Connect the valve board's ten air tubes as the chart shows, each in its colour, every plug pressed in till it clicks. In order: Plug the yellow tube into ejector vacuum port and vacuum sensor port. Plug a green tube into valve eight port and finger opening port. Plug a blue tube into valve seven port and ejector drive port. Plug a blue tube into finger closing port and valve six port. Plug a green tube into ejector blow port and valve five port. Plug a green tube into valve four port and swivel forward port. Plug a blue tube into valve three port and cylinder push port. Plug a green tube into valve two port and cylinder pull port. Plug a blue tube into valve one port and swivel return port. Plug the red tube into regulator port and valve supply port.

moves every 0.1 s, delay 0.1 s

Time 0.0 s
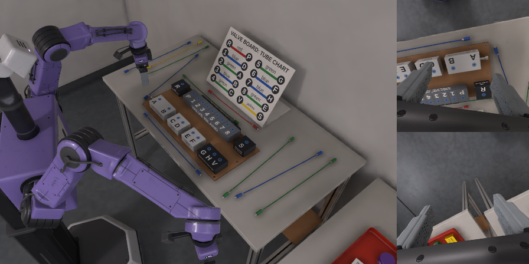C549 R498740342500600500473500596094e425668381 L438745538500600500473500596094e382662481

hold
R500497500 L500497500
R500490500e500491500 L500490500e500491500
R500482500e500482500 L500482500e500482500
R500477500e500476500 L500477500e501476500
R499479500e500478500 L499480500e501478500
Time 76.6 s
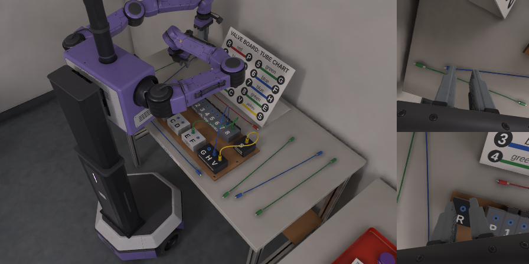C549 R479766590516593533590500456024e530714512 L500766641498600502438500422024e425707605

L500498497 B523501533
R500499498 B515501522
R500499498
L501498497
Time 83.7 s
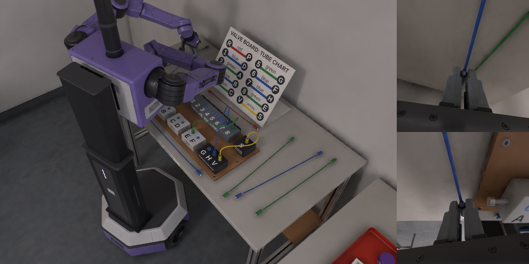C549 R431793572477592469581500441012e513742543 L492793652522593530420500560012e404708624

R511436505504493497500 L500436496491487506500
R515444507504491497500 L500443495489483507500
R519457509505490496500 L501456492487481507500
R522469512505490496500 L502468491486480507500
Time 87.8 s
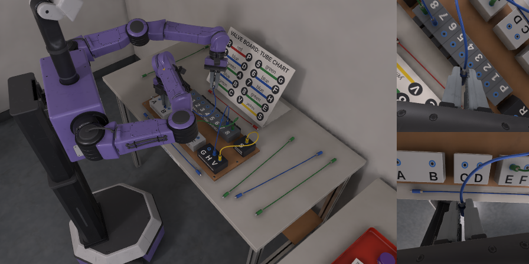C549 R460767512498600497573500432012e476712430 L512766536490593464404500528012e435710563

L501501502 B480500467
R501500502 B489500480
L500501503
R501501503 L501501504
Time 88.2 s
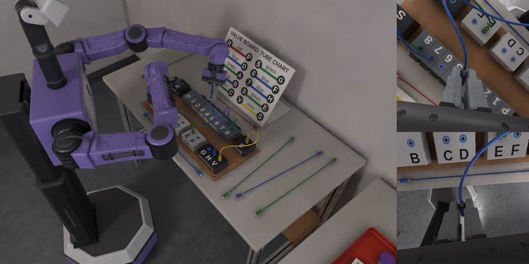C549 R455767503498600497568500427012e467712422 L509766522487593465407500536012e434710558

hold
hold
hold
hold
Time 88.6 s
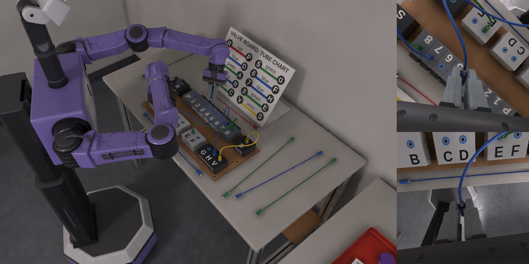C549 R456767503497600497568500426012e467712422 L510766523487592464407500536012e434710558

hold
hold
hold
hold
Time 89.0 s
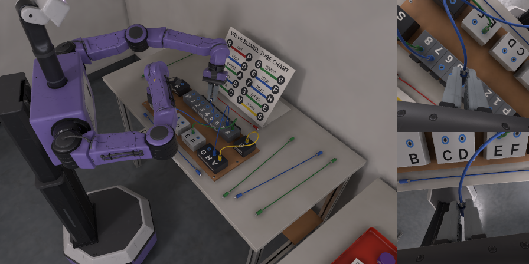C549 R456767503497600497567500426012e467712422 L510766523487593464407500536012e435710558

hold
hold
R506500498504499496500 L501500500497496501500
R512499495507499492500 L503500501493491502500
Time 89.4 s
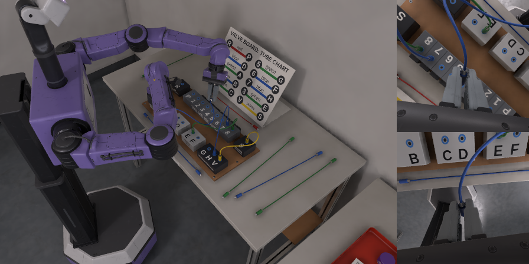C549 R456767503497600497567500426012e467712421 L510766523487593465407500536012e435710558

R519499491512498488500 L504500501489486503500
R523499488515497485500 L505500502486482504500
R526499487517497483500 L505500502484480503500
R528500486518496482500 L506500503484479503500
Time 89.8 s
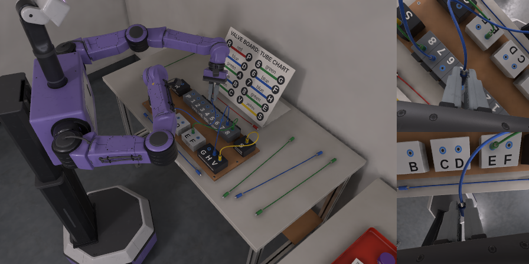C549 R461767501509599508569500428012e466713411 L511766523489588454403500523012e434713563

R528500486518497482500 L506500503483479502500
R528500486518496481500 L506500502483479501500
R527500486519497482500 L506501502482479500500
R527501486519497482500 L506502502482478499500
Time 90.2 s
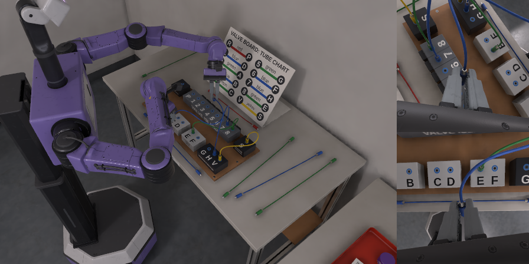C549 R469767497526593527572500430012e463717397 L512766524499579439400500502012e430716572

R527502486519497482500 L506502503482478498500
R527503486519496482500 L505503503483478497500
R526504486519496482500 L505504504483478496500
R526505487520496482500 L505505503483478495500
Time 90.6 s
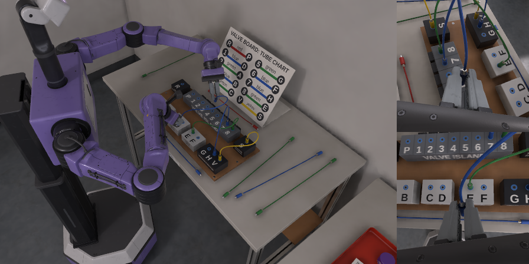C549 R478768493541580545574500433012e456723383 L514767524515567427402500480012e424722583

R525507487520497483500 L505507503483478494500
R524511487520497483500 L504511503484478493500
R521520488520497483500 L504520503484479492500
R518530491519496484500 L504530501485480492500
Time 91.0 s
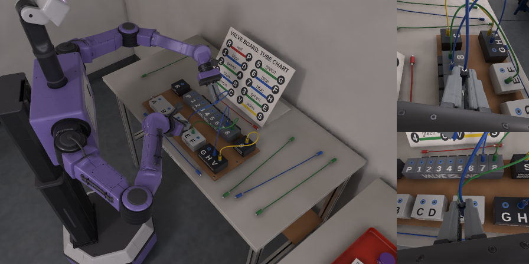C549 R485770489552561560576500435012e447729372 L516770525535553423409500459012e416729592

R516539500517496486500 L507539495488482493500
R515544509513497489500 L511543488491486494500
R515539517509498493500e500538514 L515538481494490496500
R515530520 L516529480
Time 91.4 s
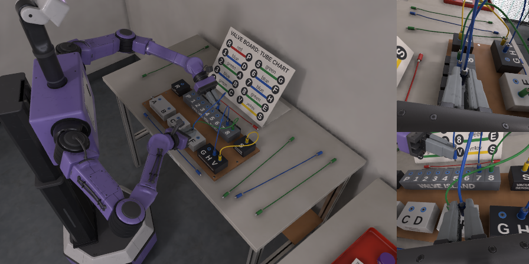C549 R490780489557542571578500437012e443739371 L518780524552540425418500443012e412741591

R512517516 L512517484
hold
hold
hold
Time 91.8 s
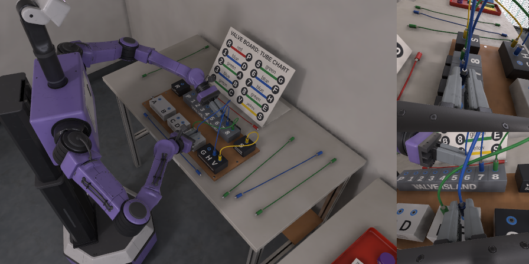C549 R494786493557538572578500438012e444744374 L522786519555538426420500440012e415744587

hold
hold
hold
R500500500
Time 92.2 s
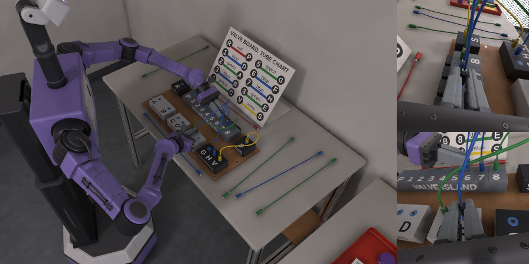C549 R494786494557538572578500438012e444744374 L522786519555538426420500440012e415745587

hold
hold
R501502501 L500500499497500497500
R501504501501500500500 L501501499494500495500
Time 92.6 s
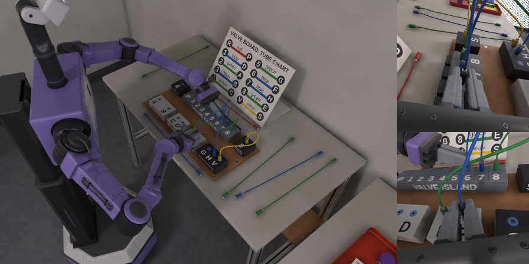C549 R494786494557538572578500438012e444744375 L522786519555538426420500440012e415745587

R501505501 L501503499
R501506501 L501505500
R500506501 L500506501
R500506500 L500506500
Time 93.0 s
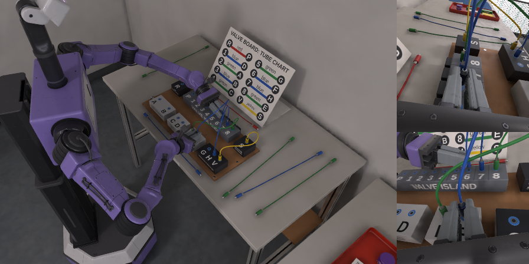C549 R494788494557538573578500438012e444746375 L522787519557532424420500440012e413749586

R500507500 L499507500
R500509500 L500509500
R500511500 L500512500
R500513500 L500514500
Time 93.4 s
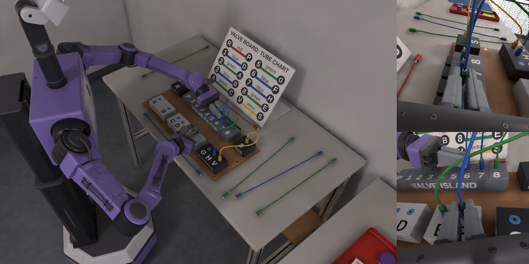C549 R494789494558537573578500438012e444747375 L522788519557531424420501440012e413751585

R500516500499500501500 L500517500
R500517500 L500519499
R501517500
hold
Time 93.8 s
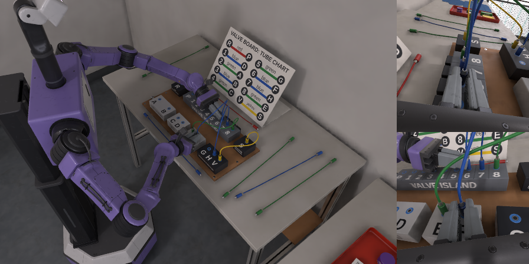C549 R494790494559535573578499438012e443748376 L522790519558530424420501440012e413752584

R501513500 L500514499
hold
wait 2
R500508500 L500508500
R500504500 L500503500
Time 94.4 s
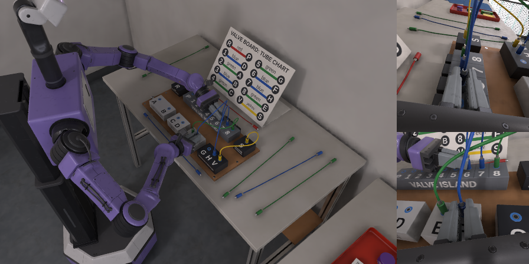C549 R494790494559534573578499438012e443749376 L522790519558530424420501440012e413752584

R500501500 L500500500
R500499500 L500498500
Le502493503
hold
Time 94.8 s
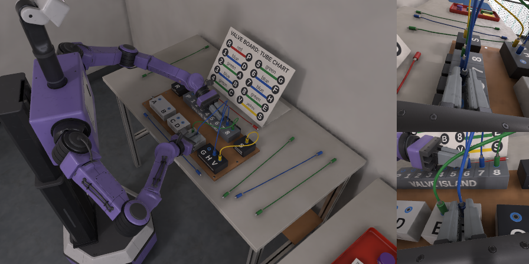C549 R494790494558537573578500438012e444747375 L522790519557531424420500440012e413751585

hold
R499499499
hold
hold
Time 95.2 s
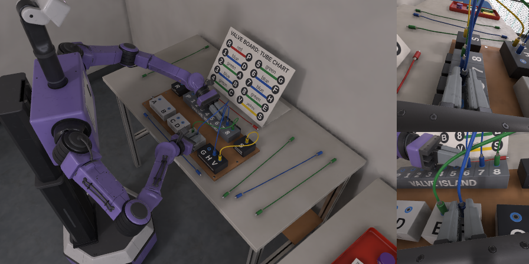C549 R494790494557538573578500438012e444747375 L522790519556532424420500440012e413750585

R500500499 L500500500
R500501500500500500512 L500501499500500499512
hold
R500502500 L500502499500500500500
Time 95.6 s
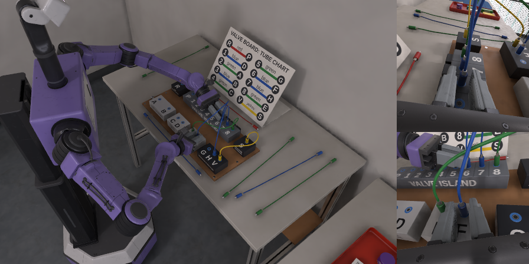C549 R494790494557538573578500438024e444747375 L522790519557532424420500440024e414750585

L500502500
R499500499 L499500502
R495494494 L494494507
R490485487499500501500 L489486513501500501500
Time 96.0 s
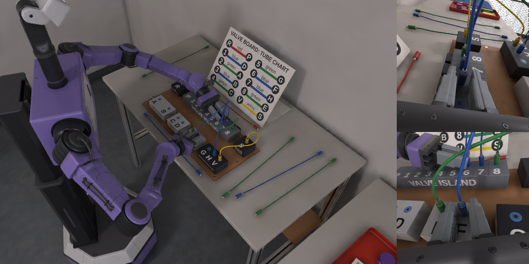C549 R494790494557538573578500438024e444747375 L522790519557532424420500440024e413750585

R489471482497499502500 L485471516503500502500
R490457481495498503500 L483457517505500504500
R494444484493497505500 L484443512507499505500
R498435487492496506500 L486435508509499507500e496434525
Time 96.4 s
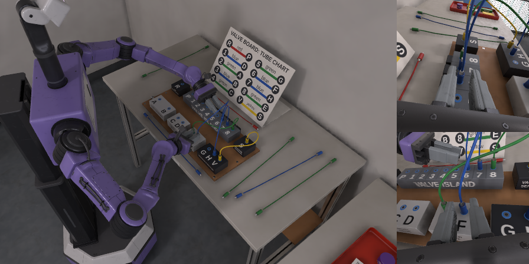C549 R491780489556542572579500439024e442737370 L517780524556536425420500440024e410742593

R504430491489495508500e503449492 L488430502511499508500e500424518
R509430493487495509500e506452498 L488430498513499510500e502419508
R514436495484493511500e511456507 L486437493516499513500e503420500
R517445495481492513500e516460514 L483447492518498515500e504424492
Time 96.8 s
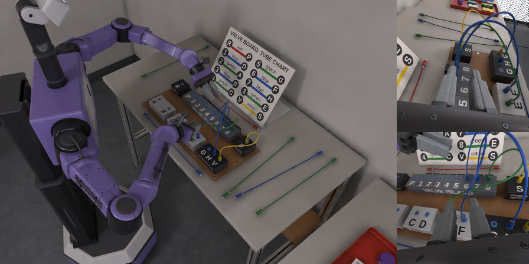C549 R494761486549554568581499442024e444723368 L514760523553550431420500439024e410719598

R520457495479491514500 L481458490520497516500
R521466495478490514500 L481468490521497517500
R521474495478490514500 L480475490521497517500
R522479494478490513500 L480481489521497517500
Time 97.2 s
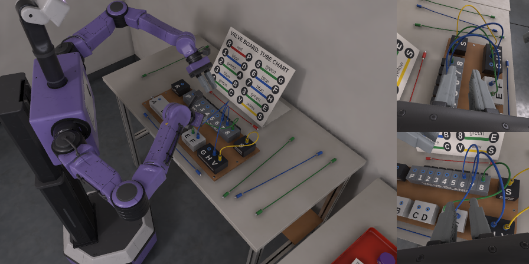C549 R500749484534574558586499450024e450713375 L508748520544570444422500438024e412700593

R523483494478491512500 L479485489521497517500
R524486493477491511500 L479488488521498518500
R525489493477491511500 L478490488521498518500
R525492493476491510500 L478492488521498518500
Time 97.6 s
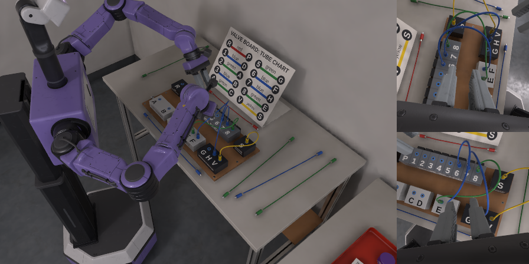C549 R507745482519589542591500458024e456705386 L502744517532587462424500435024e414688583

R525493493476491510500 L478493488521497518500
R525495493476491509500 L477495488521497518500
R525496493476492508500 L477497488520498518500
R525497493476492507500 L478498488520498517500
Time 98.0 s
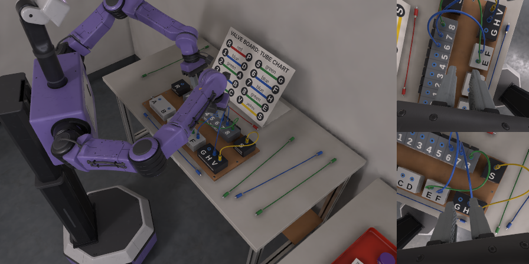C549 R515743480507598520594501467024e461697402 L495743514516597482425500433024e418680571

R523498493478493506500 L480499489518498516500
R520498494480493505500 L482499490516498514500
R514499496 L487500493511499510500
hold
